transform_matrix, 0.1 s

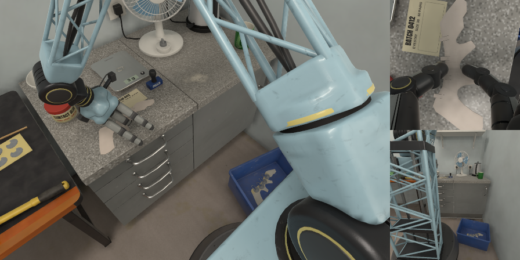R 708 36 777, 10 -45 -89, -99 -15 -4, 22, tips 0 -23 176, 30 125 157, 0 22 178, -30 125 157. Camera 141 196 1406, 45 -39 -80, -67 -75 0
matrix: 0.115 -0.988 0.100 0.708 -0.881 -0.148 -0.449 0.036 0.458 -0.037 -0.888 0.777; gripper: 0.022; thumb: 0.000 -0.023 0.176; index: 0.030 0.125 0.157; middle: 0.000 0.022 0.178; ring: -0.030 0.125 0.157

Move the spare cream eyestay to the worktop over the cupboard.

matrix: 0.115 -0.988 0.100 0.708 -0.881 -0.148 -0.449 0.036 0.458 -0.037 -0.888 0.775
